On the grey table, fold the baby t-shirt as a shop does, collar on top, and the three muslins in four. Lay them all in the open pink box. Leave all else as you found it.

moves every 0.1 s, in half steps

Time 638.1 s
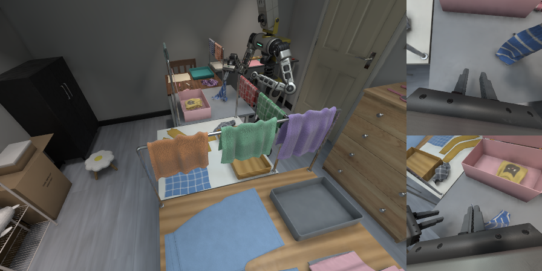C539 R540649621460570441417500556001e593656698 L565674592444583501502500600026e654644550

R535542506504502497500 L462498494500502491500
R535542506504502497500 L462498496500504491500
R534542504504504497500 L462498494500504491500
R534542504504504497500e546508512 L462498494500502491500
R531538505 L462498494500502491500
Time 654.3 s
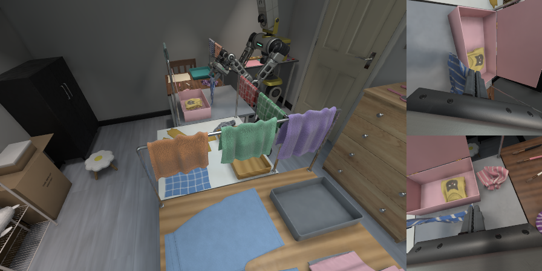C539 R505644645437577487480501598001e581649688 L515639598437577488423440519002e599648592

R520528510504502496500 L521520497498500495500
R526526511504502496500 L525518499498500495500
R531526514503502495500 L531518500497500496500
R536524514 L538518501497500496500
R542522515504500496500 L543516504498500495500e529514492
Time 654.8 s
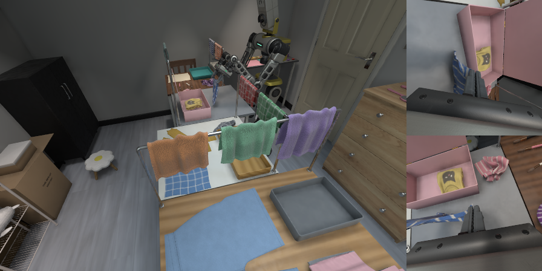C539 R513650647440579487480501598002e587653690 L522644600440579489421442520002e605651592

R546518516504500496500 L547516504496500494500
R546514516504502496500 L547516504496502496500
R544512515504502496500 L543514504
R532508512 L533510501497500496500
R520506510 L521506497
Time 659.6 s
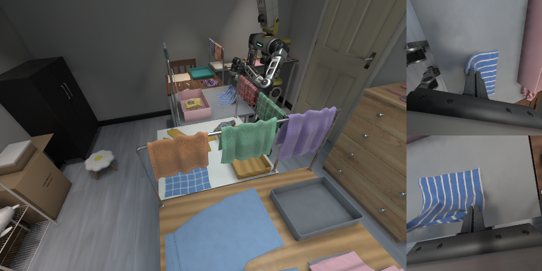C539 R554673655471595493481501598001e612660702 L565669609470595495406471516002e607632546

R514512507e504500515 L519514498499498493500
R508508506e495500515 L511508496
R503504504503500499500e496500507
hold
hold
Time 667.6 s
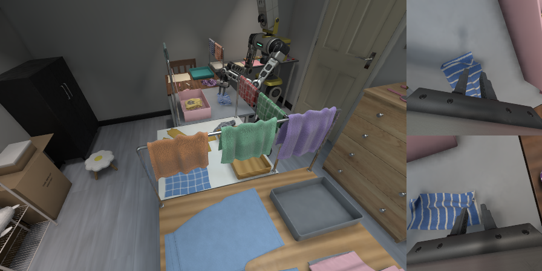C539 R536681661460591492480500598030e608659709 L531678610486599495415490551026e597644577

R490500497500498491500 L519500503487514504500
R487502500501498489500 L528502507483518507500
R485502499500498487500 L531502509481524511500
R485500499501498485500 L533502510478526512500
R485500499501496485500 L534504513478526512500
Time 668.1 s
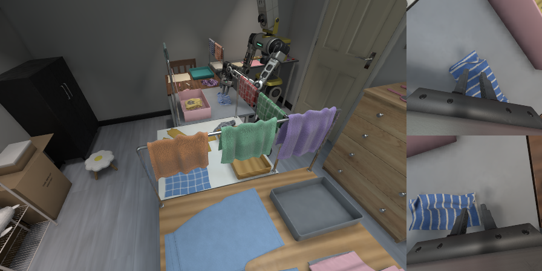C539 R532681660471595492478502598030e601658706 L539678612474595481428494569026e601646574

R485502499501496485500 L533504514480526512500
R486502497500496487500 L530504515483526512500
R487502498500496487500 L530506515483526512500
R489502499502496487500 L528506516485526512500
R490502497501496489500 L525506517487526513500
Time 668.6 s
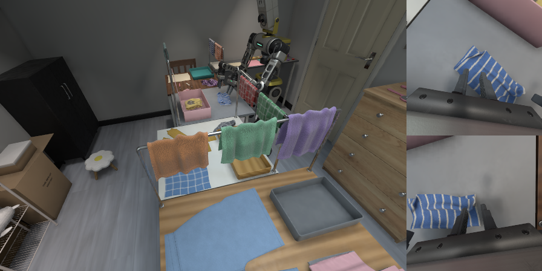C539 R528682660484598492475504597030e593656702 L547680617458587475448499585026e605647570

R492504498498496490500 L526508520488526514500
R492504498498496490500 L524510532490526515500
R492506498501496489500 L519512546490526515500e500502504
R492508498500496491500 L514516561491526518500e493504519
R494510499500496491500 L510518572491526518500
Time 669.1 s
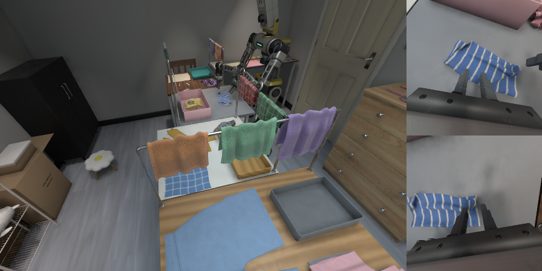C539 R526684659494599491472507596030e587654700 L552683629439576480471502596026e607648571

R496510498500494491500 L508520582493526514500
R497510496499494493500 L502520584495524511500
R499510497498496495500 L494518578496520507500
R499510497498498495500 L487516570496518503500e480498548
R501510498500498496500 L483514565497514501500e478494547
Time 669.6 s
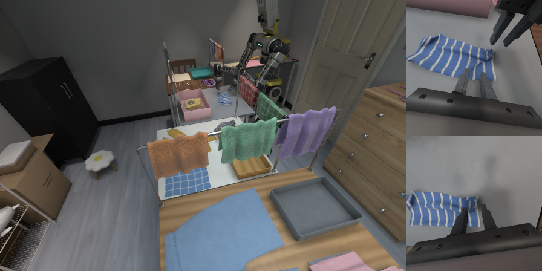C539 R526687659501600490468509594030e585653699 L551688651430571489490506599026e604650584

R503508499500498496500 L481514560498512499500e481494546
R504508500 L480510548498510499500
R503506499 L484508537498508499500
R503504499 L487506525
R503502499501498498500 L492502516500502500500
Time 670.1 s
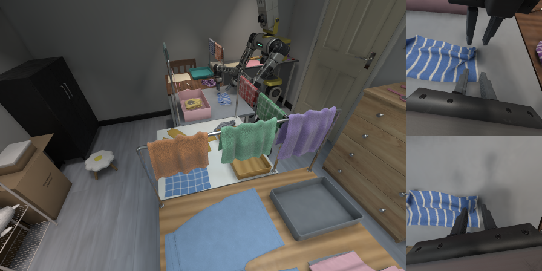C539 R526688659503600490468510594030e585653699 L546691661430571492497508600026e600649595

L496500507500502500500
R500500500
hold
hold
R500504500 L498504499
R502508501 L496506500
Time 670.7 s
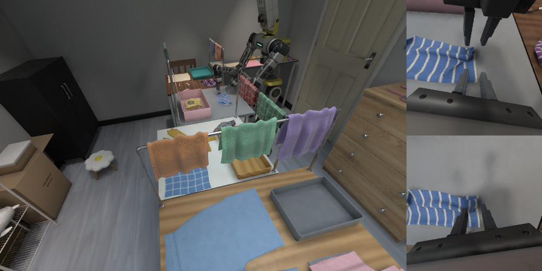C539 R527689658504600491467510594030e585653699 L546691662430571493498508600026e600649595

R502514501 L494508499
R502518501 L493510501
R502520501 L493514501
R500520500 L496514500
R500522500 L498514499
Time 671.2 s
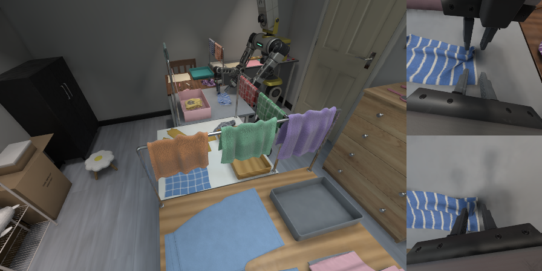C539 R527694659504600491467510594030e586653699 L544694662430571493498508600026e600649596

R500522500 L498516499
R500520500 L498516499
R500520500 L500514500
R502516501 L500512500
R500510500 L500508500
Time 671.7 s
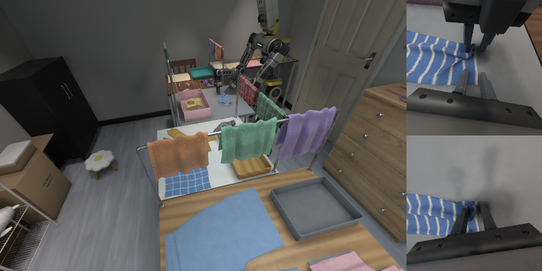C539 R527699659504600491467510594030e587654699 L544698662430571493498508600025e601649597

hold
L500506500
hold
hold
R499502497497500501497 L499506497499500497497
R500502496
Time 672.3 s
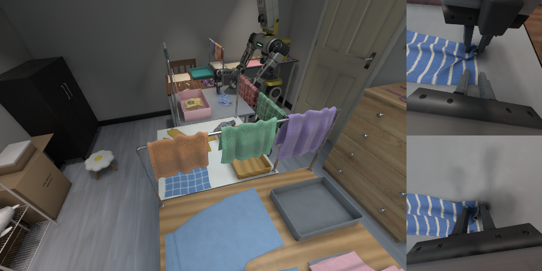C539 R527699659503599490467510594027e587654699 L544698662430571493498507600022e601649597

R502504496500500500497 L499506493498500499497
R501504494 L498506490
R501504494501500498497 L499506488498500499497
R502504492498500499500 L499506488
R504504493498500499497 L498506490498498499497
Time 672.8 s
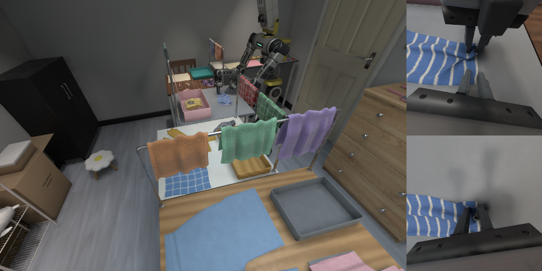C539 R527699658503600491467509594018e587654699 L544698661429570494499507600015e601649595

R505504491 L498506490
R505506491498500499497 L498506490498500499497
R503506490 L498506490
R502506492498500499497 L499506493499500497497
hold
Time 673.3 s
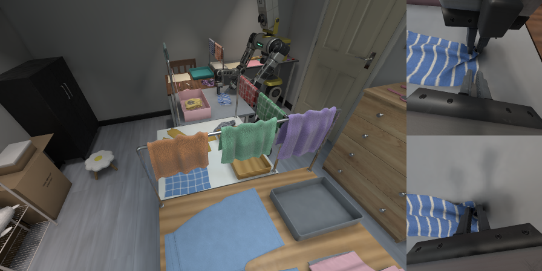C539 R527700657503600492468509594014e587654698 L544698660429571494499508600011e601649594

R503504495496500498497
hold
R502504496498498499497
hold
R501504498498500499497
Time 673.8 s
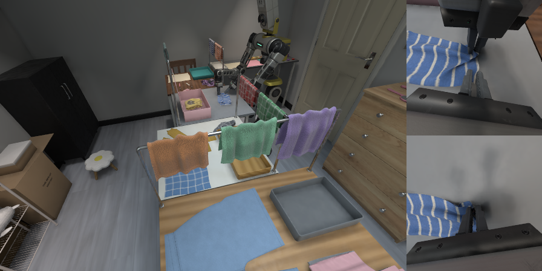C539 R528700656503599490467510594002e588654698 L544698660429571494499508600011e601649594

hold
hold
hold
R500506500501500498497 L500506496500498500497
L500506496500498500497
L499506497498500499497
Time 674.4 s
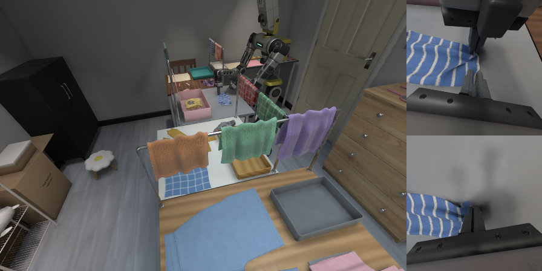C539 R528700656503599490467510594002e587654698 L544698660429570493498507600010e601649594

R500506500500500500504 L499506497499500497497
hold
L499506497500500500497
hold
hold
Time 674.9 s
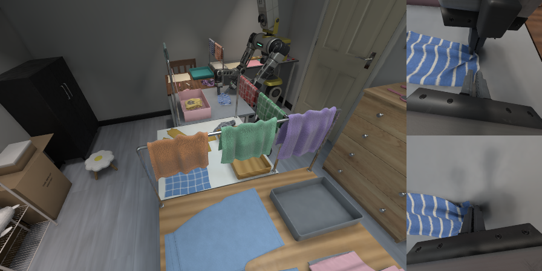C539 R528700656503599490467510594002e587654698 L544698660429570493498508600009e601649594

L499506497499500497500
hold
hold
R500498500 L500500496e495496497
R500488500502500501500 L501492494500500500500e493496492
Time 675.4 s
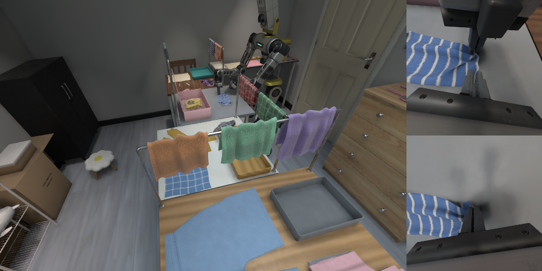C539 R528699656503599490467510594002e588654698 L544697659429571493498508600008e601649594

R499478497501500503500 L501484494501500503500e496496489
R498470495 L503476495
R498470495501502503500 L503472495501500503500
R498472495500502504500 L503474495501500503500
R500476496 L500478496501500503500
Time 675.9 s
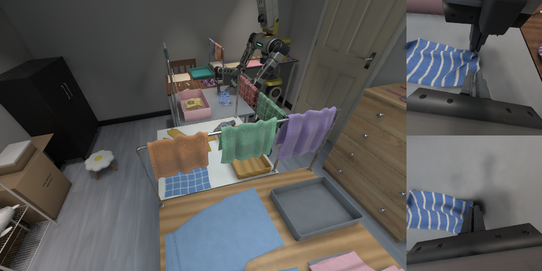C539 R528691655500600490468509594002e587653697 L545691658428569494498507600008e600648591

R501480498 L500484496
R499490497502500501500
L500498500
R500500500
L499500502502500501500
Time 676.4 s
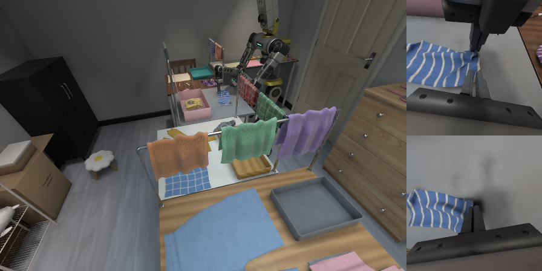C539 R528689654500600491468508594002e587653697 L545689657427569494498507600008e600648590

hold
hold
R501498498 L502498496
R500494496499500502500 L501494494
R500488491498500504500 L501488489501500503500
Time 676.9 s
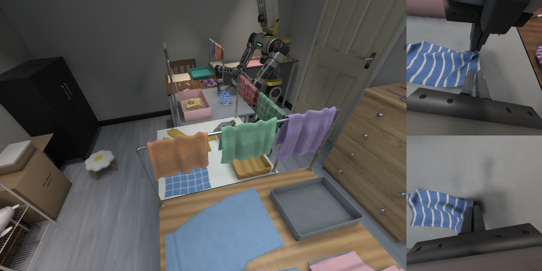C539 R528688654499600491468508594002e587653697 L545688657427568495498506600008e600648589

R502482487499500506500 L501482485503500504500
R503478481498500508500 L503476477504500504500
R501474476498500508500 L503472472504500504500
R501474471499500506500 L504474466504500504500e498494461
R501474467501500507500 L503474463504500504500e499492457
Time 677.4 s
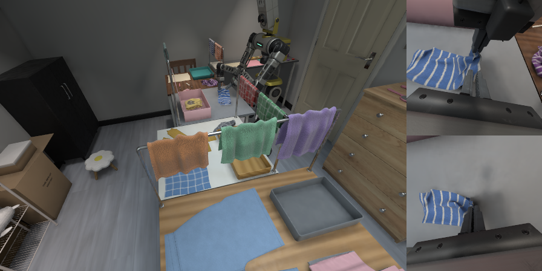C539 R528681646491599490467507594002e587653693 L546681648424565498498501600008e601647578

R502476461 L505478460503500504500e505492455
R503480459501500503500 L504480457503500504500e507492454
R502484456501500503500 L503482454503500504500e511490452
R501484453501498503500 L503484454503500504500e513488453
R504488453 L503488454503498504500e515488452
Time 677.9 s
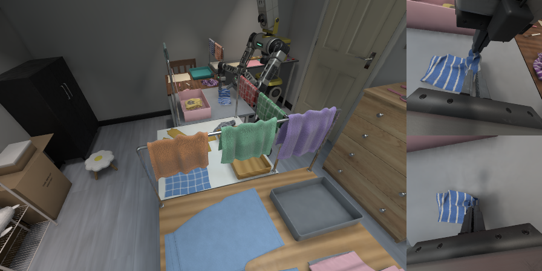C539 R529677635489599490466505594002e585650686 L547676637422563500498498600008e603645568

R504494453 L502494452504498502500e515488452
R501500453500498500500 L504500453e518486451
R503504454 L504506453503500499500e520484452
R503510454501498498500 L504512453504500497500
R502514456501498498500e485484481 L504514453504500497500
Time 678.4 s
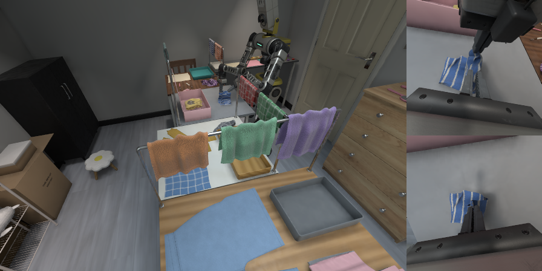C539 R530678622490599491465505593002e583647677 L548677624422563501498495600008e608641555

R501516458501498498500e477482488 L506516454502500496500
R502520461502498496500e476480490 L505520455503500495500
R504522462501498494500e477478484 L504524457503500495500
R504526462504500493500e477474479 L503528459501500494500
R501530462504500493500e476470477 L503532463501500494500
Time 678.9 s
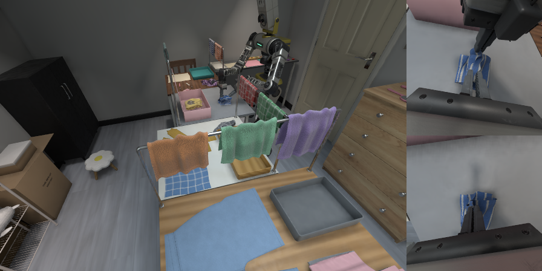C539 R531684611495600494464504593002e576641673 L549684612426567503498493600008e615636544

R501534467503500495500e478470478 L502532465503500495500
R502534474503500495500e483474480 L501532471503502495500
R500532482e488482478 L502532479500502496500
R498528486501500498500 L501528485499500497500
R500524491 L500522491
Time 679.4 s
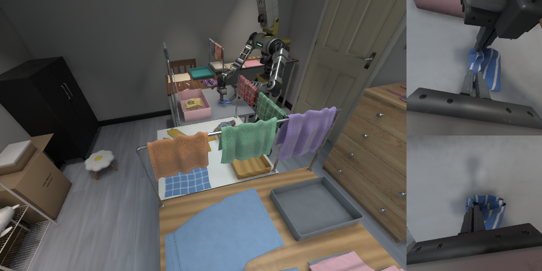C539 R531693606499600496464503593002e573634667 L549692605428569504498492600008e618633541

R498516495 L500514496
R499510497 L501508498
L501504498
R500502500
hold
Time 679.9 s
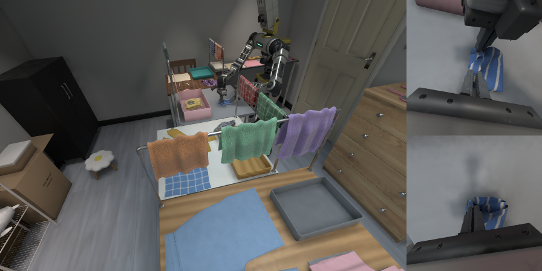C539 R531695605499600496464503593002e573633666 L549694605428569504498492600008e619634541

hold
hold
R499494502 L501494503
R500486504 L500488504498500499500
R501476512 L499476511
R498468517499500502500 L500468518497500501500
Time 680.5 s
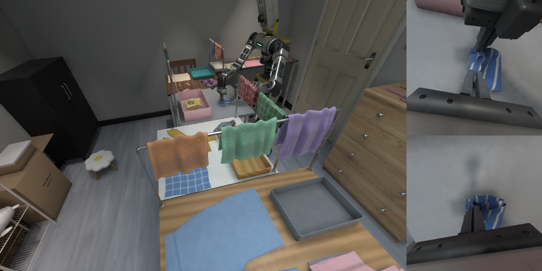C539 R531692606499600496464503593002e573635667 L549691606428570503498493600008e618634541

R497462523498500504500 L500464522495500502500
R497462528498500504500 L498462526495500502500
R495462531498500504500 L498462530496500504500e476506517
R496464534497502505500 L499464533496500507500
R497466537497502505500 L498468539496500507500
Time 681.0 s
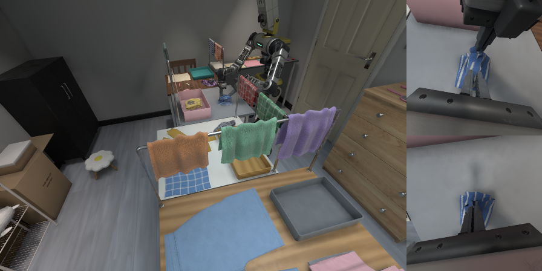C539 R530681614495600493464504593002e573640676 L549681614426567501498497600008e613635545

R495470540497502505500 L498472544496500504500
R495480540 L497480546496500503500
R495492540499502502500 L495490545
R496500543 L498500544497500501500e477516542
R496508543501500498500 L498508544e478516543
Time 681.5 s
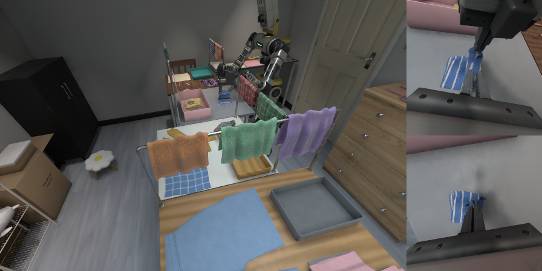C539 R529677625492599492466505594002e573644686 L548676626424565499498500600008e606641556

R495512540 L498512544498500499500e483516543
R497516537501500498500 L498516539499500497500
R500514527 L499514529499500497500
R499510515501500498500 L499512515
R500508500 L501508503
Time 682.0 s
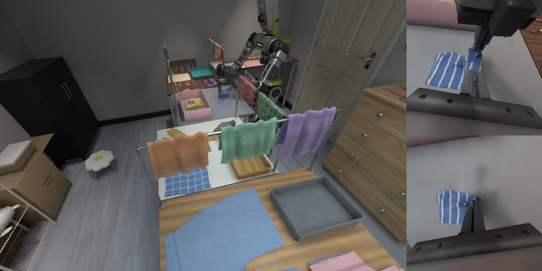C539 R528680634493599492466505594002e574646693 L547680635425566498498501600008e603644565

R502506487 L503504490
R503506477 L503506477501500498500
R503508468501500498500 L503510468504500497500
R502514465 L503514463
R502516465501500498500 L503514463501500498500
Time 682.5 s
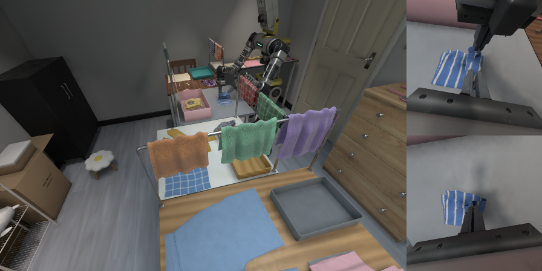C539 R529683627495600493466505594002e574645687 L548682628426567499498499600008e607643559

R502518465501498498500 L504516466502500496500e512486468
R501520467502496496500 L503520468e511486470
R501524471504498497500 L502524470503500499500
R502528474504498497500 L502528474504500497500
R502530479 L502530479
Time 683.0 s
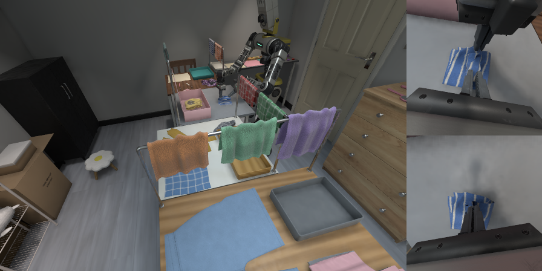C539 R529689619498600496464503593002e573641679 L549688620427568501498497600008e611640552

R500528482501500498500 L500530482502500496500
R501524489 L499524488
R500516496 L501516494501500498500
R501508498
L500502500
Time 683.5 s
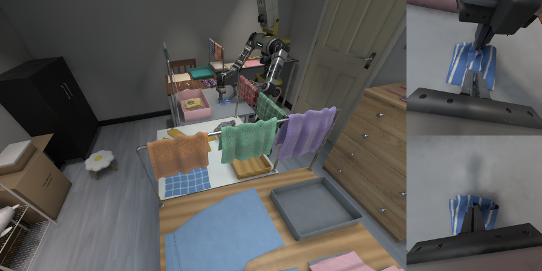C539 R530695616499600496464503593002e574640676 L549694617428570501498496600008e613640550

hold
hold
R500500500501500498524 L500500500500500500518
hold
hold
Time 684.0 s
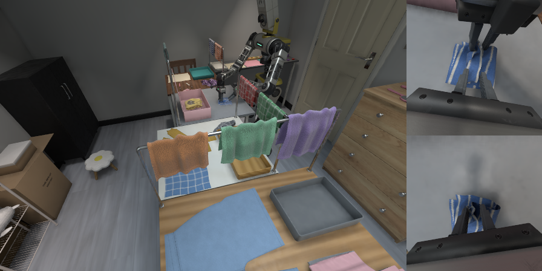C539 R530695616500600497464503593026e574640675 L549694617428570501498496600026e613640550

hold
hold
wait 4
R499502497 L500500496
R501502494498500499500 L500500491
R503500486 L500500487
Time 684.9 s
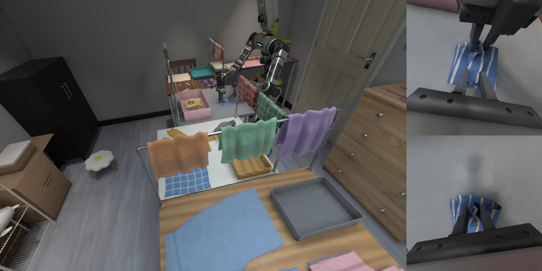C539 R530695615500600496464504593026e574640675 L549694616428570501498496600026e613640550

R504500479498500499500 L503500481498500499500
R502500474498500499500 L504502475496500500500
R504500471496500500500 L502502470e505484480
R505500469496500500500 L502500470497500501500
R506500471496500500500 L504498471496500500500
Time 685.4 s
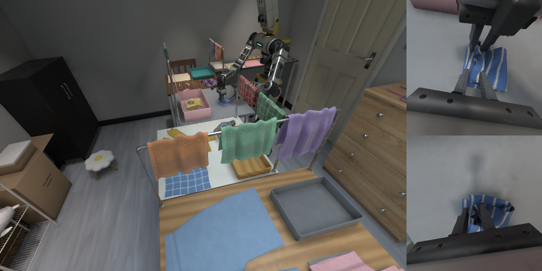C539 R531695607501600493464507593026e574637670 L549694608428570499498499600026e615636545

R504498471496500500500 L505500469496500500500
R505496469496500500500 L503498468496500500500
R504496471496500500500 L504498471
R505496478496500500500 L504496475496500500500
R503490481496500500500 L504490479
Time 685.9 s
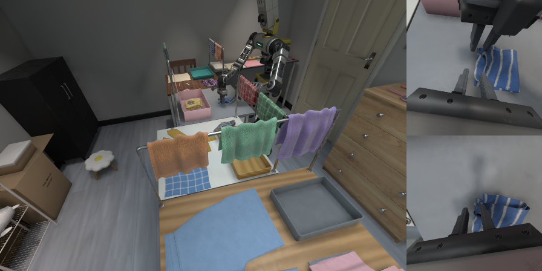C539 R532694600501599489464511593026e574633665 L551693600428570496498503600026e619633540

R502482483496500500500e493494501 L502484483
R503476486497500501500e487494507 L504478484498500499500
R504472488497500501500e490496506 L505472487
R502470492 L504470488
R500472496497500501500 L502474492
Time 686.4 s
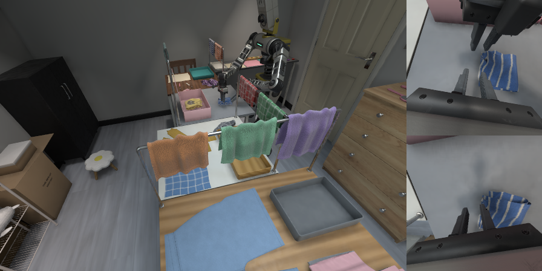C539 R533687597500599486464513592026e572632665 L552686597429570496498504600026e620629536

R499480497 L500480496
R501488498 L500488500e495492497
L500494500e494494499
Re494496504
R500500500
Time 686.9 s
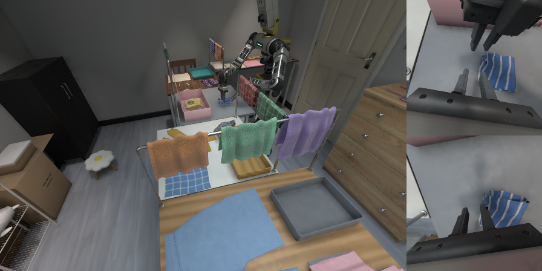C539 R533684596500599485464514592026e571632666 L552684596429570496498504600026e620627535

hold
hold
Le520516505
Le541534512
Le549540518
